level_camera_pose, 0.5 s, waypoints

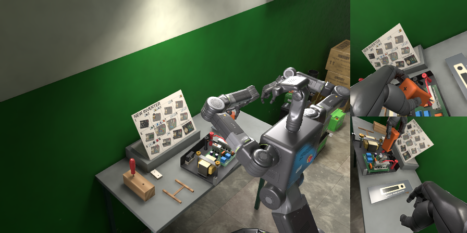R 574 1104 1729, 0 100 0, -100 0 6, 19, tips 15 23 124, 15 71 125, 6 43 74, -10 40 66, -22 39 59. L 314 1091 1544, 2 100 2, 90 -1 -44, 34, tips 25 -20 124, 20 -71 125, 5 -66 124, -10 -43 56, -22 -42 50. Base. Camera 1375, 0 57 82, 100 1 0
R643776682500600500400500506019t500500500i500500500m500500500r500500500l500500500 L578773636502600502590499456034t500500500i500500500m500500500r500500500l500500500 B500500500

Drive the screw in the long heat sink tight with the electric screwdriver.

Rt499500500l501501499 L579773636502600502589499455020t486453478i500526491m500516493l501500500
